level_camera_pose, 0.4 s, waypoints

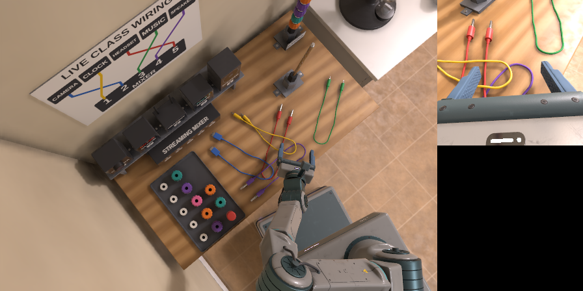R 278 1173 161, 20 57 80, 97 -1 -23, 96. Camera 1206, 0 99 15, 100 0 0
R569793290520557580597499477096

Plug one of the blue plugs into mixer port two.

R569789289520557580597499477100
